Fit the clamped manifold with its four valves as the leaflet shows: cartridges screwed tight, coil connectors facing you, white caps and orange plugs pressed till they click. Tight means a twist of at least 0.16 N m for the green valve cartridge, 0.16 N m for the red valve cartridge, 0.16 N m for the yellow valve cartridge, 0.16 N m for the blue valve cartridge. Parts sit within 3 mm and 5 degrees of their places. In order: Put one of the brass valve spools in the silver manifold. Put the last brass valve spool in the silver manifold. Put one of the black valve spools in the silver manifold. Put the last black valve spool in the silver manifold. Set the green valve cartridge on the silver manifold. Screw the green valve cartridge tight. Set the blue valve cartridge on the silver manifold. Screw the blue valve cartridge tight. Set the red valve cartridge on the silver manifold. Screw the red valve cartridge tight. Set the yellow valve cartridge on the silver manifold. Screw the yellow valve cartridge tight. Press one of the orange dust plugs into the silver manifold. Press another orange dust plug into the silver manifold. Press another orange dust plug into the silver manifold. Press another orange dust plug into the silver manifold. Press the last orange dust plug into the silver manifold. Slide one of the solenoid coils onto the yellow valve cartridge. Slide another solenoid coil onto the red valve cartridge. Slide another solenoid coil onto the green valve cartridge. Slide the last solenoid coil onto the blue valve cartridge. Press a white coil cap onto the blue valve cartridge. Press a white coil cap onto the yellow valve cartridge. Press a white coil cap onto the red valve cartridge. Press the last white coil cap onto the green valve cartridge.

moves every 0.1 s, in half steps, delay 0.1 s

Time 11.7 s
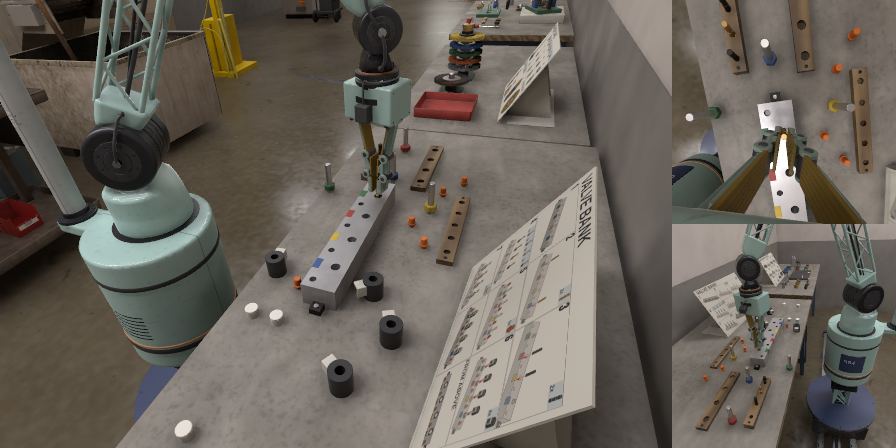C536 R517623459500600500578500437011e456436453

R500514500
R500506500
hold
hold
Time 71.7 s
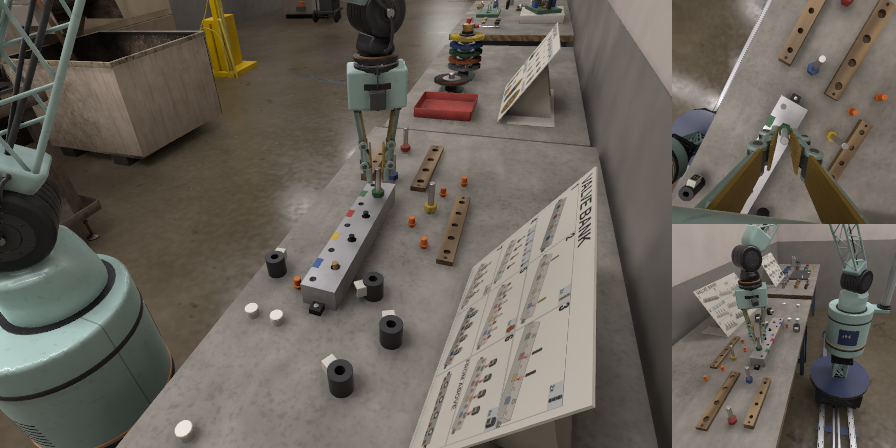C536 R516614460500600500600500504023e441446424

R502500501500418500500
R502500501500418500500
R500500500500418500500
R500500500500418500500
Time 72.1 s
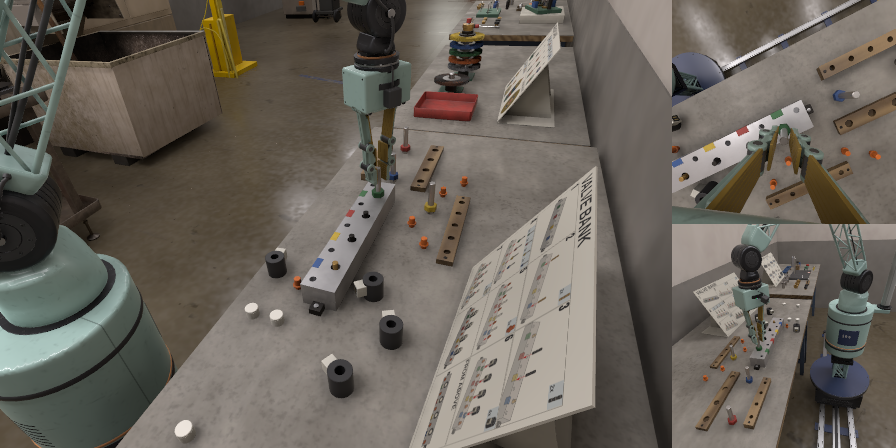C536 R516614460500600500575500566023e441446424

R500500500500418500500
R500500500500418500500
R500500500500416500500
R501500498500416500500
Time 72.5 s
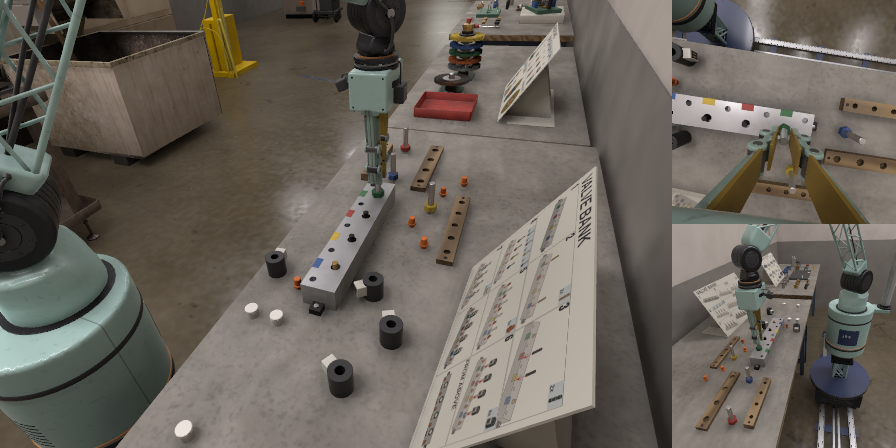C536 R516614460500600500531500595023e441446424

R501500498500418500500
R500500500502434501500
R500500500502464501500
R500500500500490500500
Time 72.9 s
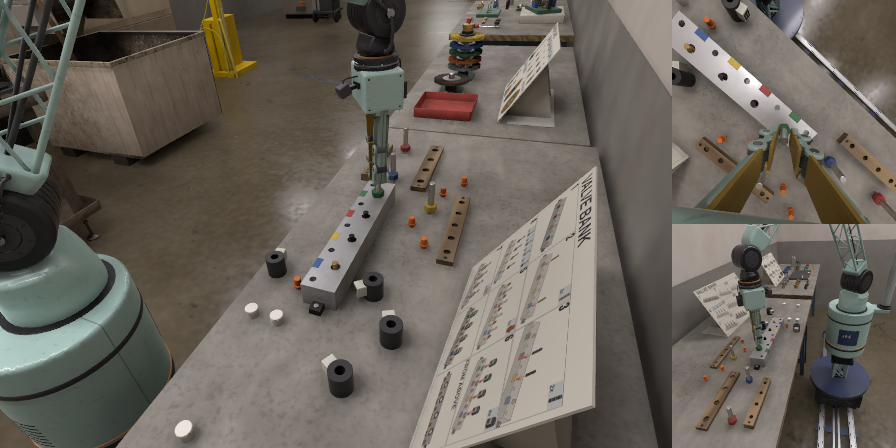C536 R517614460500600500479500598023e441446424

hold
hold
R500500500500502500477
hold
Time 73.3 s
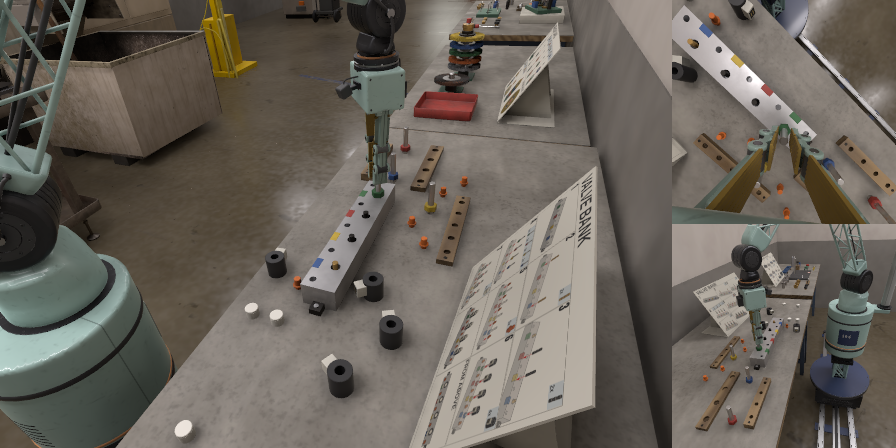C536 R517614460500600500477500597023e441446424

R500500500500500500500
hold
hold
hold
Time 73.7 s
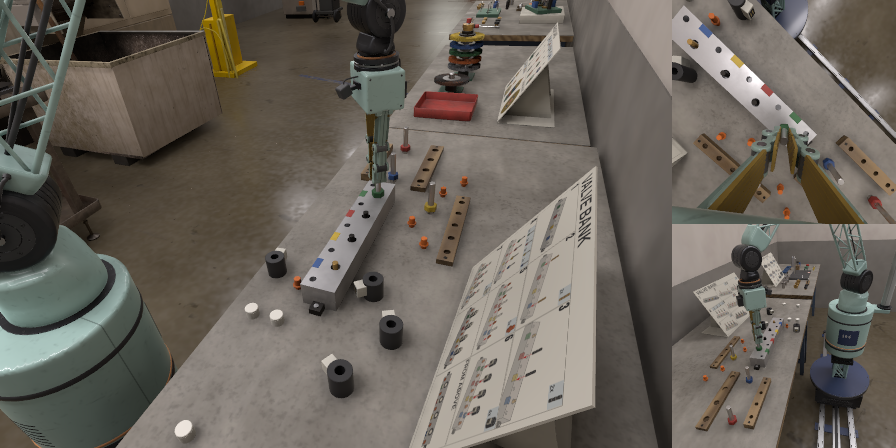C536 R516614459500600500478500597014e441446424

R500500500500516500500
R500500500500548500500
R500500500500572500500
R500500500500582500500
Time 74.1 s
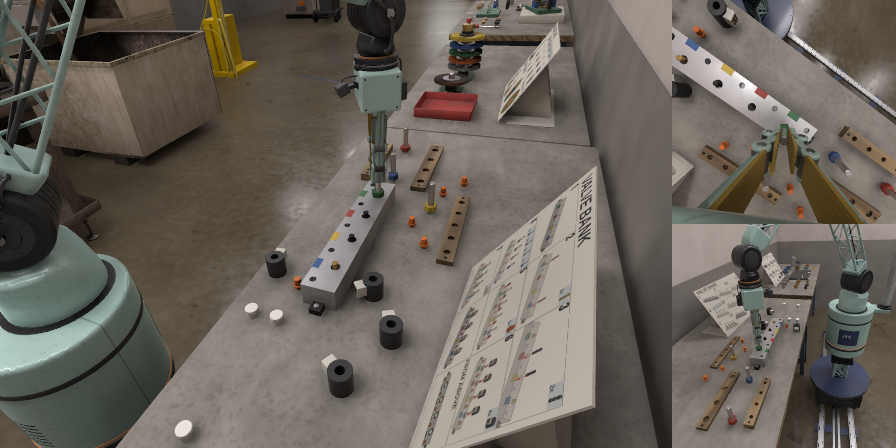C536 R516614460500600500507500600014e441446424

R500500500500582500500
R500500500500582500500
R500500500500582500500
R500500500500584500500
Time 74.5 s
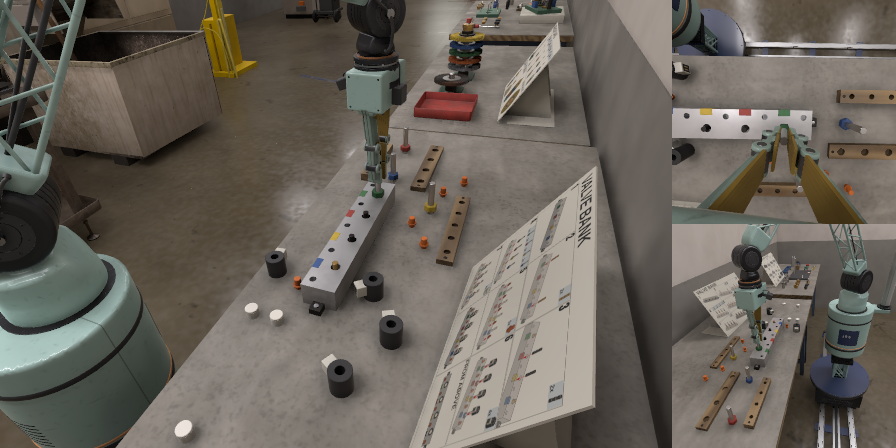C536 R517614460500600500563500578014e441446424

R498500499500584500500
R498500499500582500500
R498500499500582500500
R498500499500582500500
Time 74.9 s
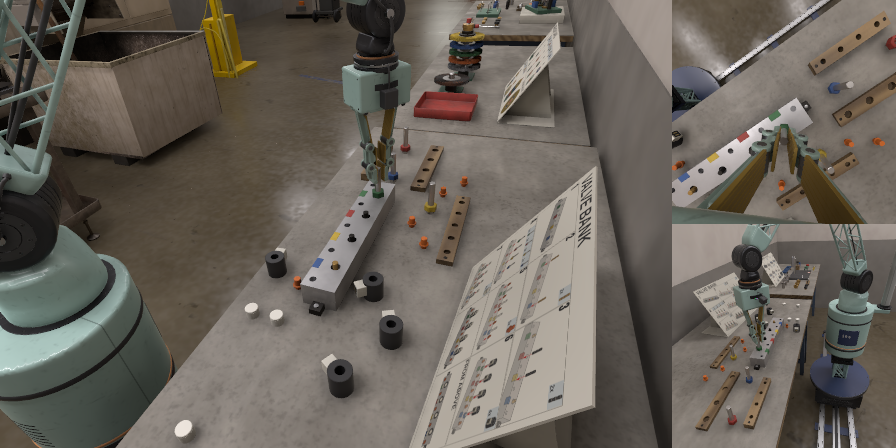C536 R517614460500600500594500535014e441446424

R498500499500584500500
R498500499500584500500
R498500499500582500500
R498500499500582500500
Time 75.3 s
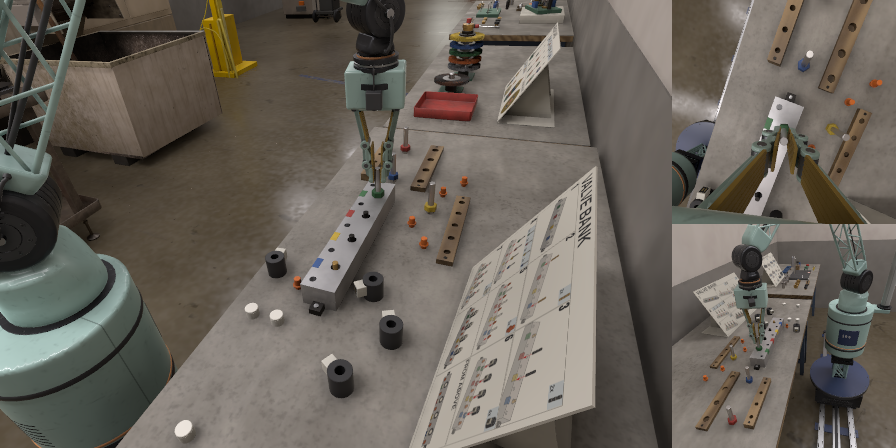C536 R517614460500600500595500467014e441446424

R498500499500582500500
R498500499502584501500
R498500499502584501500
R496500499500582500500
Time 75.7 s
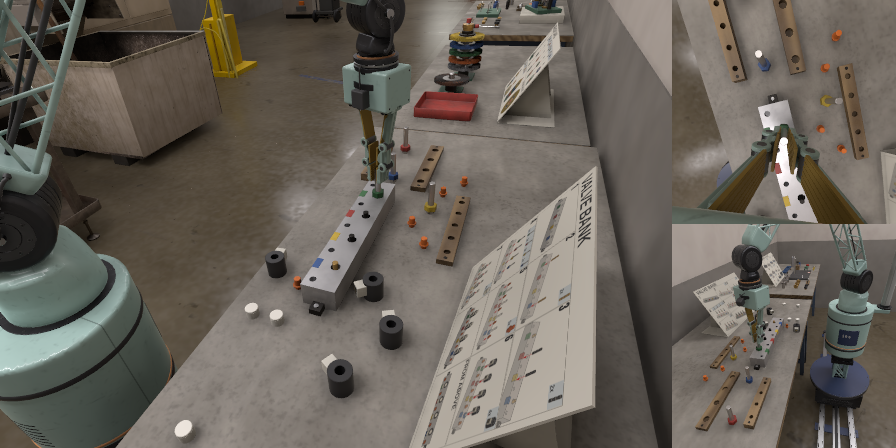C536 R517614460501600500565500424014e441446424

R498500499499582502500
R498500499499582502500
R498500499501582503500
R496500501500584500500
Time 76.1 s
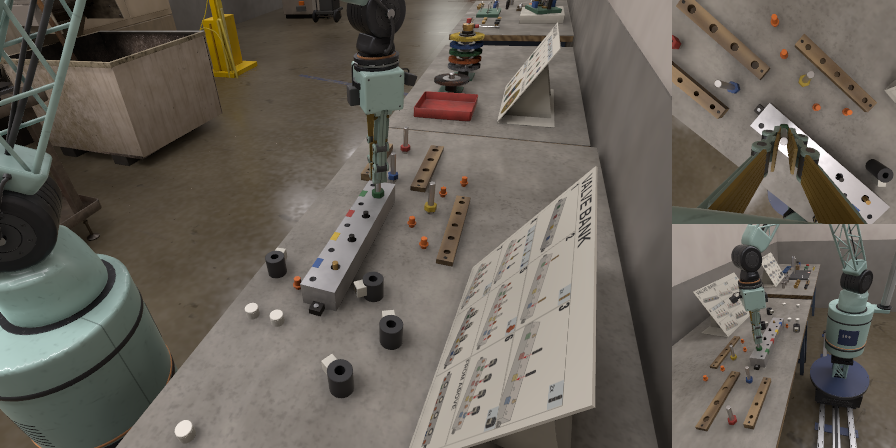C536 R517614460500600500502500400014e441446424

R497500501500584500500
R497500501500584500500
R497500501502582501500
R497500501502582501500
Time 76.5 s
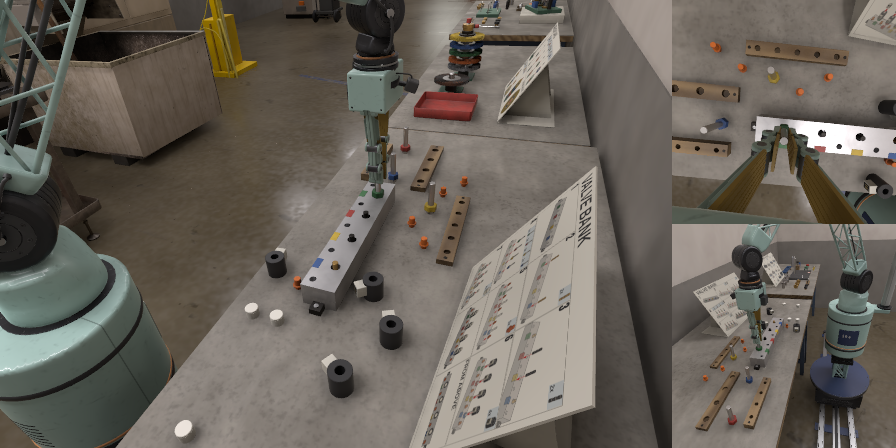C536 R517614459501600499451500413014e441446424

R497500501502582501500
R497500501502582501500
R497500501502584501500
R497500501502584501500
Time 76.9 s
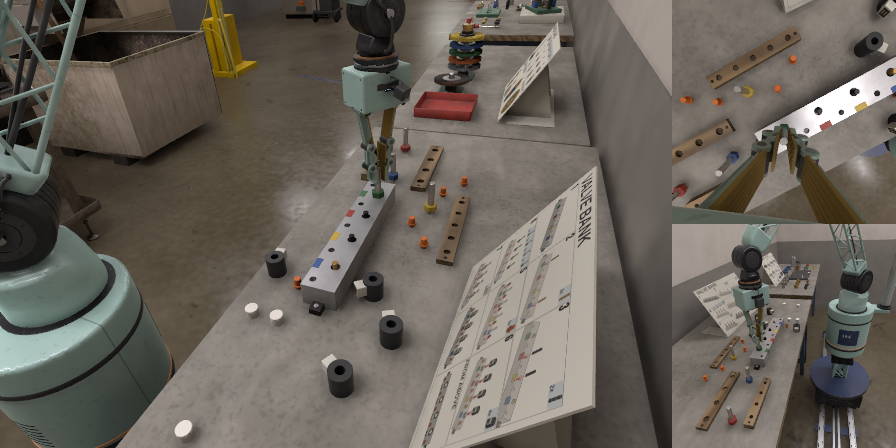C536 R517614459500600499407500464014e441446424

R497500501502584501500
R499500502502582501500
R499500502502582501500
R499500502500582500500
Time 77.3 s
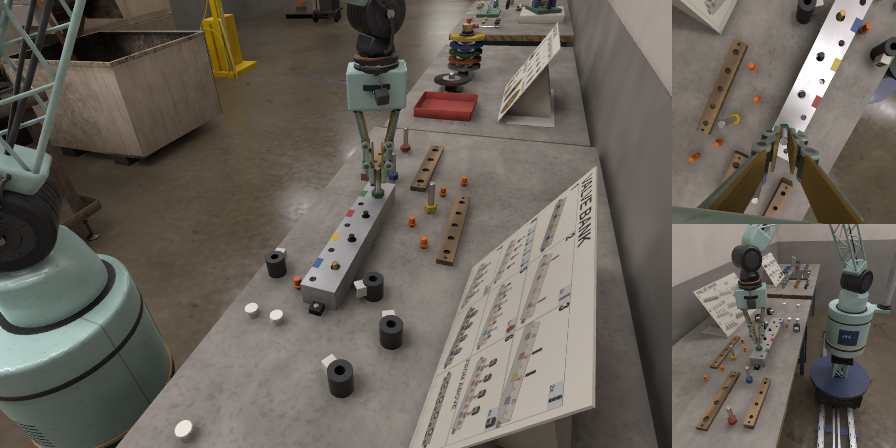C536 R517615459500600500401500516014e441446424

R499500502500582500500
R499500502500584500500
R499500502502578501500
R499500502502548501500
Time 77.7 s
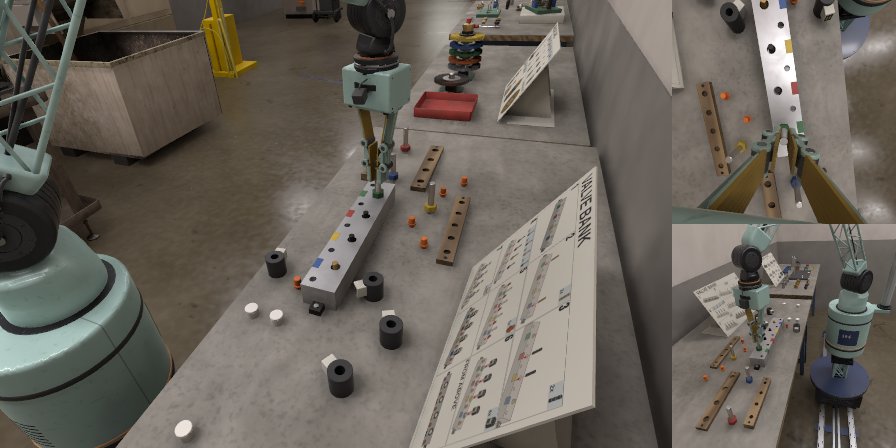C536 R517615459500600499428500570014e441446424

R500500500502518501500
hold
R500500500500500500500
hold
hold
